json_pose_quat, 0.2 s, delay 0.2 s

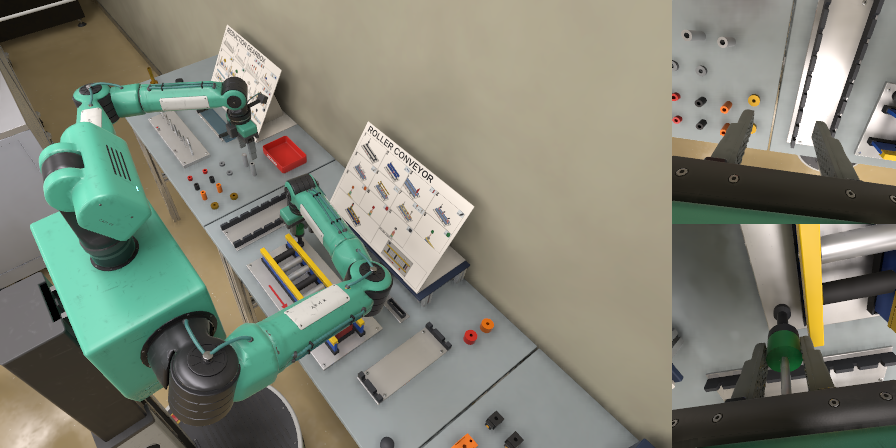R 523 195 96, 0 20 -98, -100 1 0, 33. L 519 460 229, 1 -1 -100, -1 -100 1, 60. Base. Camera 79 -618 1217, 37 52 -77, 80 -60 -1
{"right": {"position": [0.523, 0.195, 0.096], "rotation": [0.069, -0.700, 0.707, 0.069], "gripper": 0.033}, "left": {"position": [0.519, 0.460, 0.229], "rotation": [0.003, 1.000, -0.005, 0.007], "gripper": 0.060}, "base": [0.000, 0.000, 0.000]}

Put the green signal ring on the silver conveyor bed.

{"right": {"position": [0.523, 0.195, 0.095], "rotation": [0.069, -0.700, 0.708, 0.069], "gripper": 0.046}, "left": {"position": [0.520, 0.460, 0.229]}}
